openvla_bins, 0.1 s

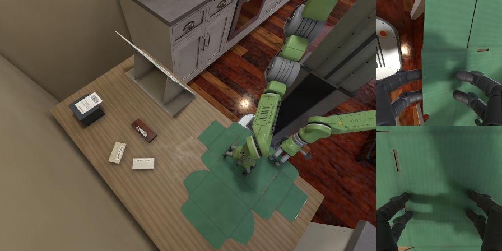R 234 175 813, -3 42 91, 73 63 -27, 99, tips 18 -58 147, 18 57 146, -18 57 147, -18 -58 147. L 426 158 850, -36 60 71, -60 44 -67, 45, tips 18 31 131, 18 -31 131, -18 -31 131, -18 31 131. Base. Camera 1625, 2 -41 -91

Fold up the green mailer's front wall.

128 128 128 128 128 128 203 128 128 128 128 128 128 128 128 128 128 128 128 128 129 128 128 128 128 92 128 128 128 128 128 128 128 128 128 128 128 128 128 128 128
